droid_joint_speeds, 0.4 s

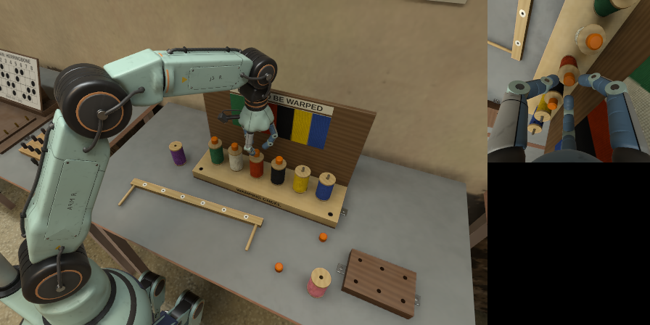R joints 29 21 76 6 74 -30, 469 -248 173, 0 1 -100, 100 0 0, 35, tips 0 -26 147, 22 13 147, -22 13 147. Torso joints 192. Base. Camera -62 -487 753, 59 31 -75, 43 -90 -4

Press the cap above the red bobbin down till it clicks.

[0.00, -0.01, -0.02, 0.00, 0.03, 0.00, 0.75, 0.000, 0.000, 0.000, 0.000, 0.000, 0.000, 0.000, 0.000, 0.000, 0.000, 0.000, 0.000, 0.000]
